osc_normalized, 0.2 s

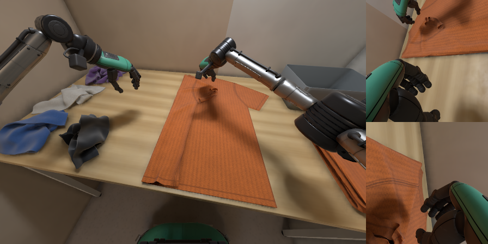R 773 -138 92, 33 -38 -86, 83 56 7, 29, tips 14 25 123, 22 68 126, 3 69 126, -12 68 122, -27 69 110. L 598 209 143, 16 9 -98, -52 85 0, 40, tips 15 -20 124, 21 -75 126, 4 -74 126, -12 -75 122, -28 -77 109. Base. Head 0 34. Camera 188 0 401, 67 0 -74, 0 -100 0

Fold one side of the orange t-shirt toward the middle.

[-0.022, -0.043, -0.123, 0.000, 0.000, 0.000, 0.44, 0.004, 0.005, 0.006, 0.000, 0.000, 0.000, 0.004, -0.006, 0.000, 0.000, 0.000, 0.000, 0.000, 0.000, 0.000, 0.000, 0.000, 0.000, 0.000, 0.000, 0.000, 0.17, 0.000, 0.000, 0.000, 0.000, 0.000, 0.000, 0.000, 0.000, 0.000, 0.000, 0.000, 0.000, 0.000, 0.000, 0.000, 0.000, 0.000, 0.000, 0.000, 0.000]
